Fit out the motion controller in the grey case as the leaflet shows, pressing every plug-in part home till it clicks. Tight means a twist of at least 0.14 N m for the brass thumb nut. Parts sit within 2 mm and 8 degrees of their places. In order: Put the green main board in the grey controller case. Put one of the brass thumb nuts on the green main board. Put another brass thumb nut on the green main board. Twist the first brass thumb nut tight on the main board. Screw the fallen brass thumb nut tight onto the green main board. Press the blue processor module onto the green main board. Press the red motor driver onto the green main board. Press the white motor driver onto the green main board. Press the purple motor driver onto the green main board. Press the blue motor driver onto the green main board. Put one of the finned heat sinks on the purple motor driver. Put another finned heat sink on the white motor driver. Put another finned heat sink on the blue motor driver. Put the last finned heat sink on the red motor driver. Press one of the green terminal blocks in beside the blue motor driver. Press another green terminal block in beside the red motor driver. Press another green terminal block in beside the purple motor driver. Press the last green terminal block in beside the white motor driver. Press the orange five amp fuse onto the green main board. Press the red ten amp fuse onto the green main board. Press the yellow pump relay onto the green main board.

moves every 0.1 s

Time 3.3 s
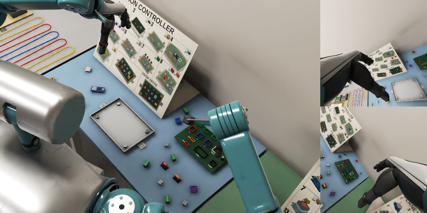C551 R546708390500600500548500588096t515488623i521606624m504606625e555700312 L472677449500600500452500412096t515512623i521394624m504394625e393653446

hold
B502503498
B506511492
B511521483
B516532475
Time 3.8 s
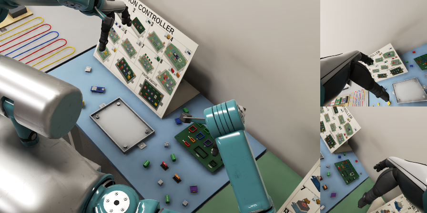C551 R544708392500600500551500586096t515488623i521606624m504606625e551700313 L472677452500600500449500414096t515512623i521394624m504394625e393653451

B522540468
B526547463
B529552459
B531555456
B531556455
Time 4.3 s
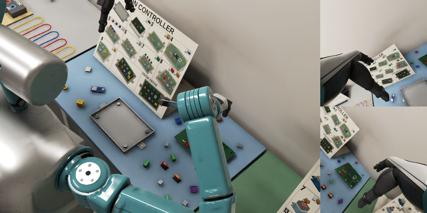C551 R534708399500600500564500577096t515488623i521606624m504606625e531700320 L472677471500600500436500423096t515512623i521394624m504394625e394653479

B530555456
B529552458
B526547462
B522540468
B517531475
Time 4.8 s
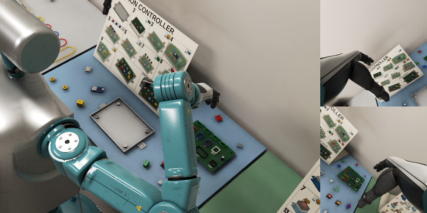C551 R526708408500600500574500567096t515488623i521606624m504606625e510700330 L475677487500600500426500433096t515512623i521394624m504394625e399653508

B512522483
B506511491
hold
hold
hold
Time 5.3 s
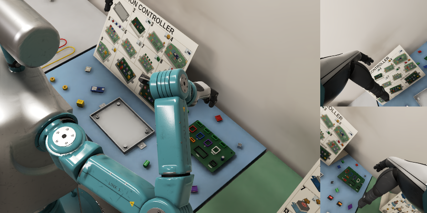C551 R525708409500600500576500565096t515488623i521606624m504606625e506700333 L476677489500600500424500435096t515512623i521394624m504394625e401653514

hold
hold
hold
hold
R500498500 L500498500
R499493500e500496501 L499493499e505501502
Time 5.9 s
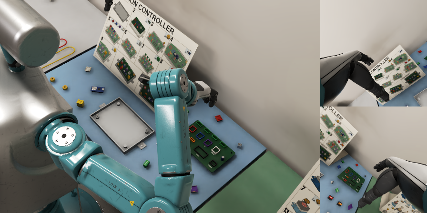C551 R525708409500600500576500565096t515488623i521606624m504606625e506700333 L476677490500600500424500434096t515512623i521394624m504394625e401653514

R499486499e500489501 L498485498e508499503
R499479499e499483501 L499479499e508494501
R499474499e501482504 L499475499e507490498
R500472500500500499500e502481506 L500472500501500500500e506488496
R500474500e502481505 L500474500e504486495
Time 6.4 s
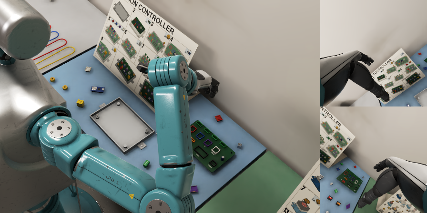C551 R524696409500600500576500566096t515488623i521606624m504606625e507692335 L475665489500600500424500435096t515512623i521394624m504394625e405649514

R500478500e500482503 L500479500e502486497
R500479500e499482502 L500479500e502486497
R500477501e499480503 L501477500e502485496
R500477500e499480502 L501478500e502485496
R500478500e499481502 L500479500e502485496
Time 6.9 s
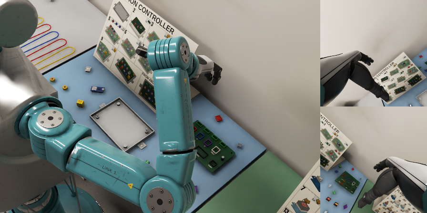C551 R524684409501600500576499566096t515488623i521606624m504606625e507682337 L475653489500600501424501435096t515512623i521394624m504394625e406641511

R500479501e499482503 L500479501e502486497
R501478501e500481503 L501478501e503486496
R501480501500500501500e499482503 L501479501499500500500e504487496
R501483500e499484502 L501483500e504490497
R501488500e498487500 L501489501e505494499
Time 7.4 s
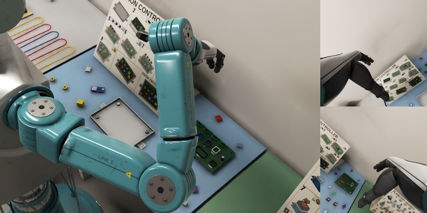C551 R524673409500600500576500566096t515488623i521606624m504606625e506672338 L476643489500600500424500434096t515512623i521394624m504394625e408634510

R501494501 L501495501e506501500
Le506503499
hold
hold
L500499500
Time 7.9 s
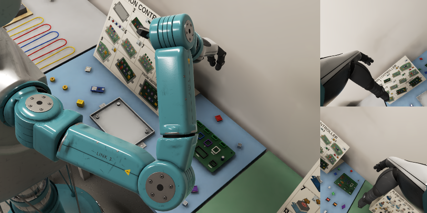C551 R525672409500600500576500566096t515488623i521606624m504606625e506670338 L476642490500600500424500434096t515512623i521394624m504394625e410635510

hold
hold
Li499500500m500513500
Li497500500m500539491
Li495500500m501556468
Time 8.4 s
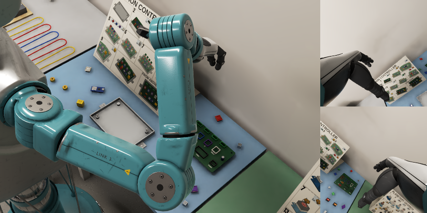C551 R525672409500600500576500566096t515488623i521606624m504606625e506670338 L476641490500600500424500434094t515512623i520394624m504412624e410635509

Li495500500m502545454
Lm502522461
hold
Lm500501493
Lm500500498
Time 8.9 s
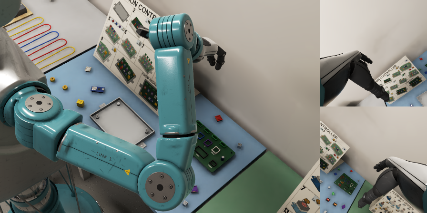C551 R525672409500600500576500566096t515488623i521606624m504606625e506670338 L476641490500600500424500434072t515512623i515395624m506457575e410635509

hold
R500504501 L498503500500502500500t500495502i500511502
R502511502 L494509501500504500500t500489502i500517502e491502511
R504523505 L488520503500509500500t500489501i500515501e480504522
R507538508 L480533504500515500500t500488500i500511500e467508533
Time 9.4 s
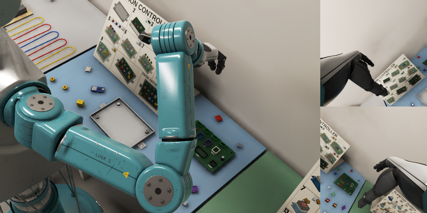C551 R526679411500600500575500566096t515488623i521606624m504606625e505671336 L473647490500600500419501442052t516501625i515412626m506456574e405636514

R509552511 L474545505500520500500t500490500i500511500e462520539
R510560512 L469553506500524500500t500489500i500511500e462535540
R511564513501500499500 L467557506499526501500t500489500i500511500e461546538
R512565513e495506494 L466557506499526501500t500490500i500505500e457547532
R512565513e498519501 L466557506499526500500t500491500i500504500e456552526
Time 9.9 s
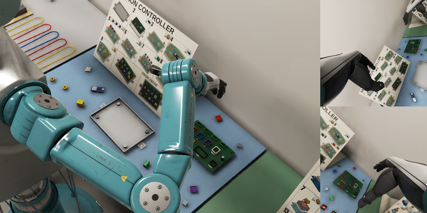C551 R532711417501600500575500566096t515488623i521606624m504606625e501676330 L456675493501600501402501482029t515485625i515425626m506457574e385654534

R512564513501501499500 L467557506500526500500t500498499i500506499
R512566513 L467557506500526500500t501486497i502518496m500500497
R512565513 L467557506499526500500t500498500i500499500m500499500
R512565513501500499500 L466557506499526500500t500493499i500503499m500500499
R512565514 L467557507500526500500t499503501i499491502m500500502
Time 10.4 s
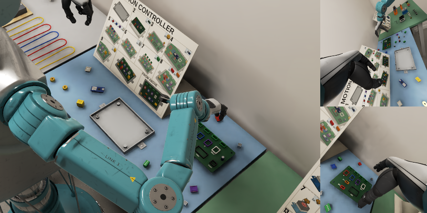C551 R537741423501600501576499565096t515488623i521606624m504606625e501691336 L440703496502600500403502524018t516477624i516432625m506456573e358677539

R511562513 L467557507500526500500
R510557512 L467557506500526501500m500500501
R508545509 L467557506500526500500
R506530506 L467557506500526500500
R504517504 L466557507500526500500
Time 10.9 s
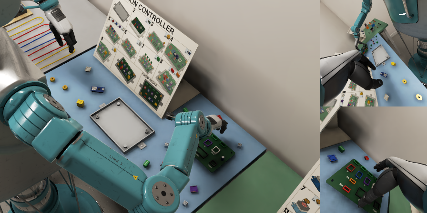C551 R542767428501600501576498565096t515488623i521606624m504606625e499705344 L423733499501600499424502565022t515479624i515428626m506456574e337685534

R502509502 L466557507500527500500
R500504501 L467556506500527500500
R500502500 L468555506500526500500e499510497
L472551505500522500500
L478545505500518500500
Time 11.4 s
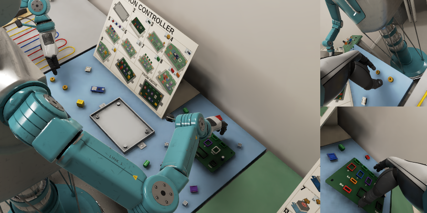C551 R542770429502600501576498565096t515488623i521606624m504606625e499706345 L405764502501600497463503593022t515479624i515427626m506456574e333690531

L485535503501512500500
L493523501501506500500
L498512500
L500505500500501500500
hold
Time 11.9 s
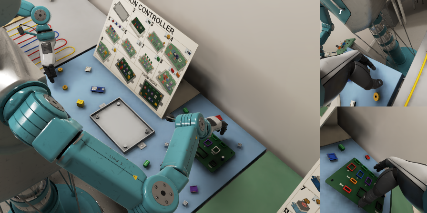C551 R542770429502600501576498565096t515488623i521606624m504606625e499706345 L402773503501600497472503596022t515479624i515427626m506456574e335695531

L500500500
hold
hold
R500503500t500503501i500498501m500499500 L500496501
R499506500t500507502i500496501m500497500 L501492502500498500500
R499508500t500501500i500499500m500499500 L503489506500493500500
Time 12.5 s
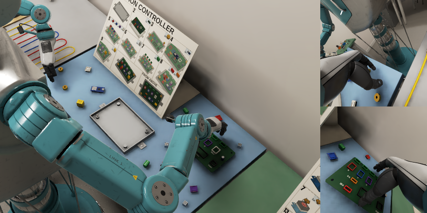C551 R542771429501600501576498565096t515491624i521603625m504605625e499707345 L402771503501600497471503596022t515479624i515427626m506456574e334694531

R500508500501500499500t500498499 L505490512500486500500
R500507500 L508494520500478500500
R500505500i500501500 L510500525500473500500
R500503500 L509505524500475500500
L507509519501481499500
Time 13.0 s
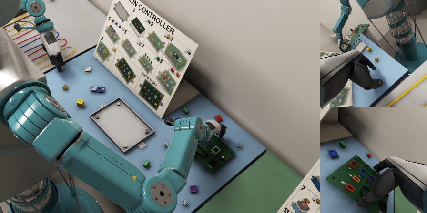C551 R542774429502600502576497565096t515489623i521605624m504605625e498708346 L406770513501600498438503578022t515479624i515427626m506456574e330691530

L505510511501489499500
L502509504500495500500
L501505501
L500503500
hold
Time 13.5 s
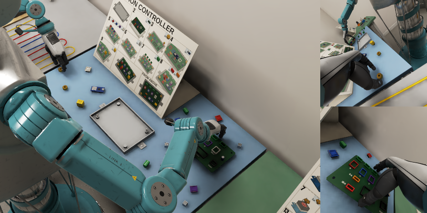C551 R542774429502600502576497565096t515489623i521605625m504605625e498708346 L407773516502600498430503571022t515479624i515427626m506456574e330692530

hold
Rt500501500
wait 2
Rt500511502i500496501m500495500
hold
Ri500494500m500495500
Rt500503500i500499500m500499500
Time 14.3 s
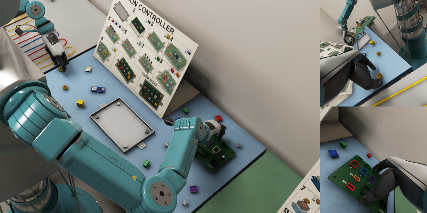C551 R542774429502600502576497565091t515495624i521601625m504602625e498708346 L407773516502600498430503572022t515479624i515427626m506456574e330692530

Rt500506501i500497501m500499500
Rt500510502i500495502m500498501
hold
Ri500494501m500496500
hold
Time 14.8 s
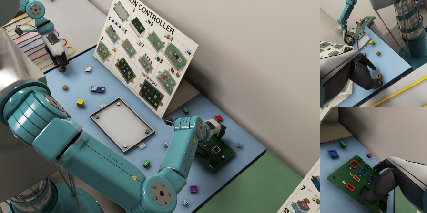C551 R542774429502600502576497565089t515497625i521600626m504601626e498708346 L407773516502600498430503572022t515479624i515427626m506456574e330692530

hold
hold
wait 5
R499499500
R499493500
R495488500
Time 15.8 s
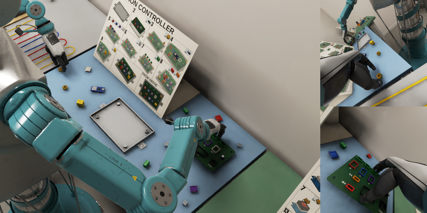C551 R542772429502600502576497565089t515497625i521600625m504601625e498708345 L407773516502600498430503572022t515479624i515427626m506456574e330692530

R487485501e502492494
R473487502
R458493503
R446499505
R440500507
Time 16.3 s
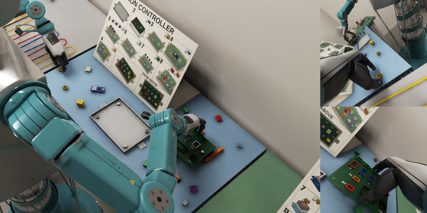C551 R522768431503600502576497565089t515497625i521600625m504600625e496707342 L407773516502600498430503572022t515479624i515427626m506456574e330692530

R437500511
R437500515
R438500521e487529524
R440500526e485532533
R444500529e482533539
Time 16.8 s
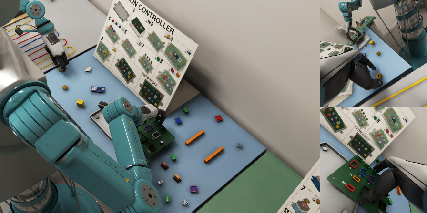C551 R493768439503600502576496565089t515497625i521600625m504600625e489721350 L407773516502600498430502572022t515479624i515427626m506456574e330692530

R448500529e479531541
R456501525e480524536
R468503519
R481504512
R491505505
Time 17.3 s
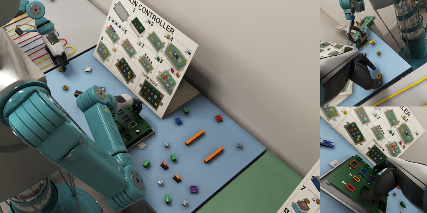C551 R472769451503600502576497565089t515497625i521600625m504600625e480733366 L407773516502600498430502572022t515479624i515427626m506456574e330692530

R497504501
R500503500
hold
hold
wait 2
R500500499499500501500
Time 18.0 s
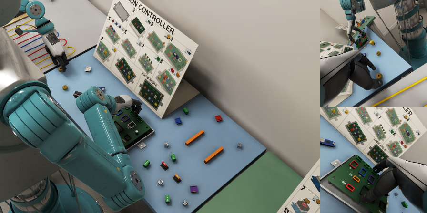C551 R472770451502600502576497565089t515497625i521600625m504600625e479733366 L407773516502600498430503572022t515479624i515427626m506456574e330692530

R499501498
R499501498499501500500
R499501498499501500500
R499501499
R499503500t501509501
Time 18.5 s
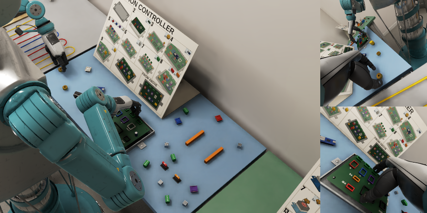C551 R472771450502600500576499564089t515497625i521600625m504600625e479733366 L407773516502600498430503572022t515479624i515427626m506456574e330692530

R500504500
R500500500
hold
hold
hold
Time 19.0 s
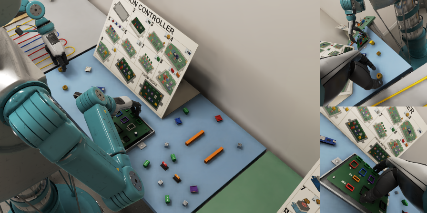C551 R472771450502600500576499565088t516497625i521600625m504600625e479733366 L407773516502600498430503572022t515479624i515427626m506456574e330692530

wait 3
R500499500
R500498500
R500497501500499500500
R501498501501498500500
R501501501
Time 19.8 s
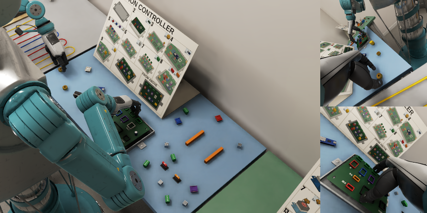C551 R472771451502600501576498566088t516497625i521600625m504600625e479733366 L407773516502600498430503572022t515479624i515427626m506456574e330692530

R500503500
R500504500500500501500
R500504500
R500505500
R500505500
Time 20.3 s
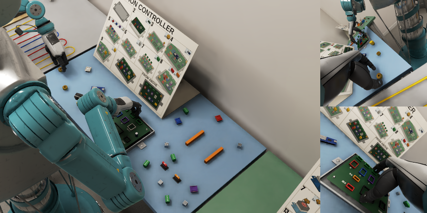C551 R472773451501600501575499566088t516497625i521600625m504600625e479733365 L407773516502600498430502572022t515479624i515427626m506456574e330692530

R500504500t499508501
R500503500
hold
hold
Ri499495501 Lt500499500i500502500
Rt500504500i500498500m500499500 L500502500500502500500t500494500i500506500
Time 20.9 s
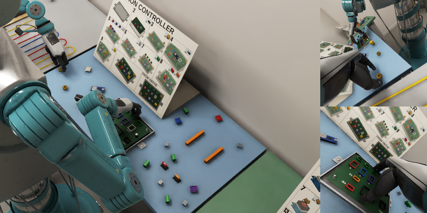C551 R472774451501600501575499566089t515497625i521600625m504600625e478733365 L407773516502600498430503572022t515479624i515428626m506456574e330692530

Rt500499500i501500500m500501500 L500505500500503500500t500495500i500506500
R500499500i500501500 L500507500500504500500t500495500i500507499
R500498500t500498500i500502500m500502500 L500508501500504500500t500496500i500507499
R500497500t500498500i500502500m500502500 L501507500t500496500
R500496500t500497500m500502500 L500505500t500496500i500504500
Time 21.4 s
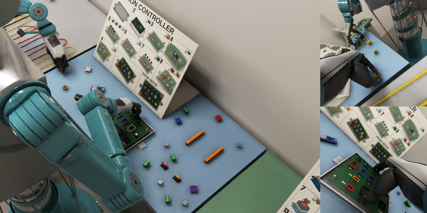C551 R472774451501600501575499566094t515494624i521603625m504603625e479733365 L407777516502600498435503576009t515471624i516438625m506456574e332694530

R500493500t500497500m500501500 Lt500496500i500503500
R501490499500499500500 Lt500496500i500499500
R504488496500493500500 Lt500498499i500502499
R508489491500486500500 Lt500494498i501507498m500500498
R514491483500475500500 Lt501491497i502511497m500500497
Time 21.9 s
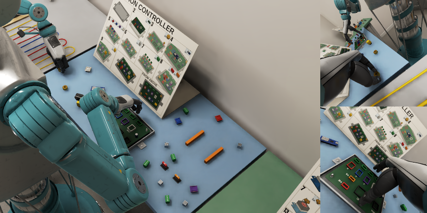C551 R473769449501600501568498573096t515491624i522603625m504603625e483730362 L407777516502600498434503575006t515469624i516439625m506456574e332695530

R519493477499465500500 L501499500t501490497i502511497m500500497
R522494473499459500500e538442455 L501492499t501490497m500500497
R523494472500457501500 L502485498500502500500m500500497
R523494473500459501500 L506481492500507500500m500500497
R521494476500463501500 L511481485500513500500m500500497
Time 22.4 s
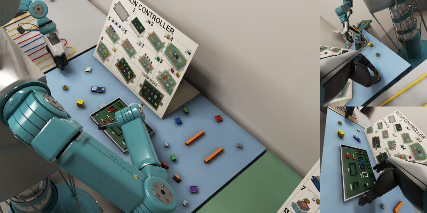C551 R484765436500600500505500600096t515491624i522603625m504603625e499703342 L408772514502600498438503578004t516468624i516440625m506456569e332693530

R521495478500466501500 L517485477500518500500
R520495479500468500500 L523492469500524500500m500500497
R520495479500468500500 L527497464500528500500
R519495478499467500500 L532499457500534500500m500500497
R519495478499465501500 L537499449500540500500e574522496
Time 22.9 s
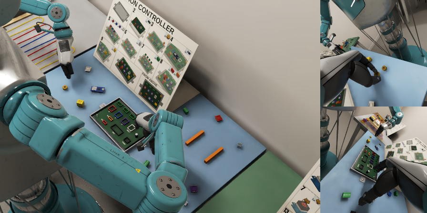C551 R493763425501600500453500588096t515491624i522603625m504603625e503691338 L419768500501600498472503596004t516468624i516440625m507456566e351702532

R516496481500469501500 L541500444500544500500e587519488
R512497487500478501500 L542500443500545500500m500499498e592515476
R506499493500488500500 L541499443500544500500e590510464
R502499497 L540499444500542500500e586503454
L534500452500536500500
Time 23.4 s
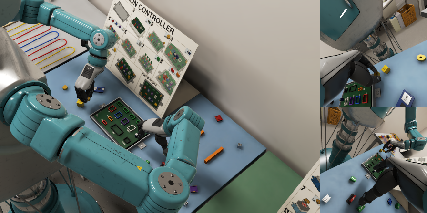C551 R499761418500600501422499563096t515491624i522603625m504603625e504691341 L442768469498600497555503583005t516468624i516440625m507455563e397708517

L526501464501527500500
L515503478501516499500
L506504490500507499500
L501504498
L501503500
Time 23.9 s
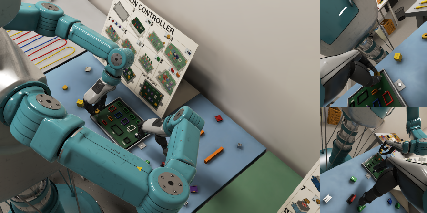C551 R499761418500600500423500563096t515491624i522603625m504603625e504691340 L449769458498600498576503565005t516468624i516440625m507455562e411708504

hold
L500501500
hold
hold
hold
L499501499
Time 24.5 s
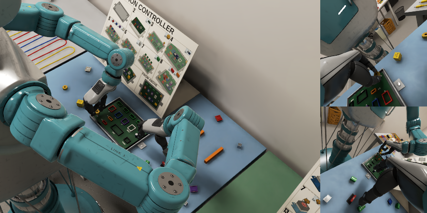C551 R499761418500600500423500563096t515491624i522603625m504603625e504691340 L449770458498600498576503565005t516468624i516440625m507455562e411708504

L498502499
L498502500
L499502500
L499502500
L500503500
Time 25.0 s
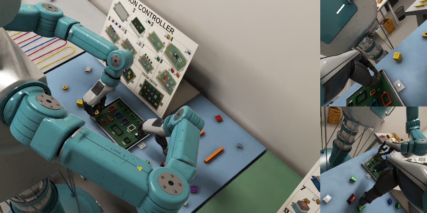C551 R499761418500600500423500563096t515491624i522603625m504603625e504691340 L448771458498600498576503565005t516468624i516440625m507455562e411709504

L500504500
L500504500
hold
L500501500
hold
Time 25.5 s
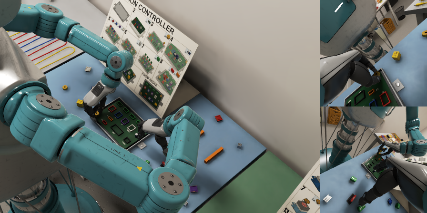C551 R499761418500600500423500563096t515491624i522603625m504603625e504691340 L449772458498600498576503565005t516468624i516440625m507455562e411709504

hold
hold
Rt500499500i499500500m500499500
Ri498500500m500485499
Rt500498499i496501499m500455484
Rt500498499i495502499m501448465
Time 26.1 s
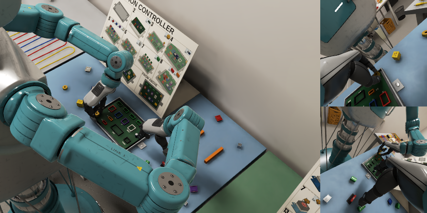C551 R499761418500600500423500563087t515490624i519603625m504582622e504691340 L449772458498600498576503565005t516468624i516441625m507455562e411709504

Rt500497499m502461454
Rm502484467
Rt500499500
Rm501499495
Rm500500498
Rt500510502i499495502 Lt500495499i500505498
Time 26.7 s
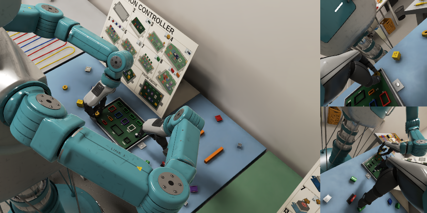C551 R499761418500600500423500563072t515488623i516605624m506544575e504691340 L449772458498600498576503565005t516468624i516441625m507455562e411709504

Rt500512501i499489501 L500499500t500499500i500501500
Rt500511501i500489501 L500496500t500501500i500499500
Rt500511500i500488500 L500492500t500501500i500498500
Rt500511500i500488500 L499491501t500502500i500498500
Rt500511500i500488500 L496492504500499500500t500503500i500497500
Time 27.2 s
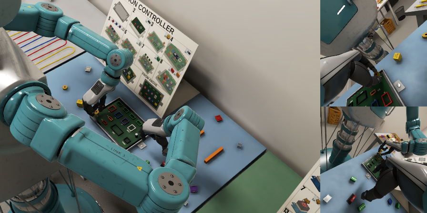C551 R499761418500600500423500563045t515506625i515587625m506544574e504691340 L448770458498600498576503565008t516470624i516438625m507455562e410709505

Rt500511500i500488500 L489494512500494500500t500509500i500491500m500501504
Rt500510500i500488500 L479497523500488500500i500490500
Rt500509500i500488500 L468500534500483500500m500502508e454499539
Rt500509500i500489500 L459501543500479500500m500501507
Rt500509500i500494500 L454500547500476501500m500500506
